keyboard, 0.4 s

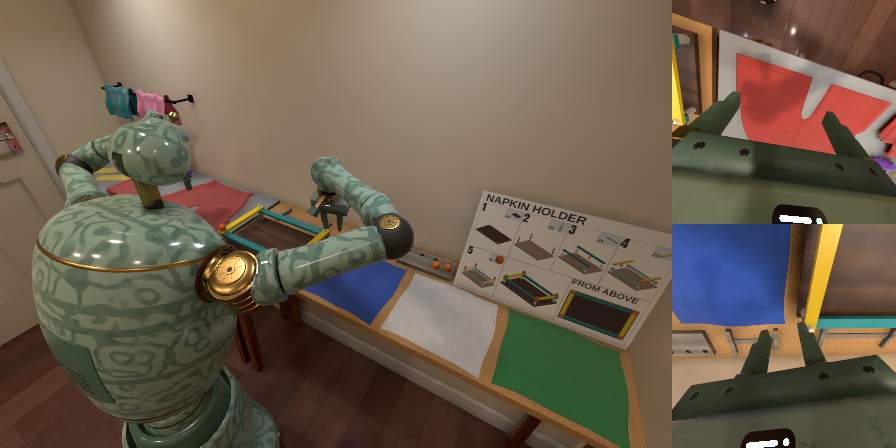R -12 550 787, 5 98 19, -95 -1 30, 36. L -574 497 980, 0 100 0, -88 0 47, 110. Base. Camera 687, 0 57 82, 100 0 0

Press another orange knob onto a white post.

R> d81 f4 s19 i1 e15
